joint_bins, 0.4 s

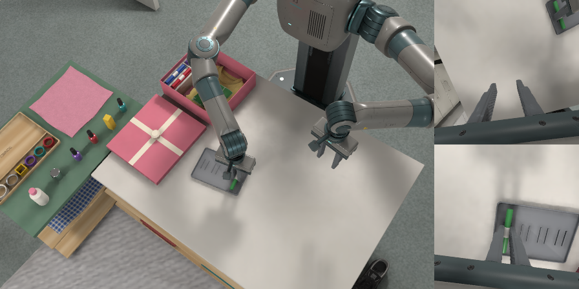R joints 94 -3 -102 56 -80 82 -133, 704 84 20, 0 0 -100, 18 -98 0, 13. L joints 119 55 -103 106 108 -96 41, 558 339 212, 0 0 -100, -15 -99 0, 46. Torso joints 591. Base. Camera 1190 505 1527, -32 -33 -89, -59 80 -8

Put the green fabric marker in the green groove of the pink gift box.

132 128 130 128 130 132 128 17 128 128 128 128 128 128 128 91 128 128 128 128
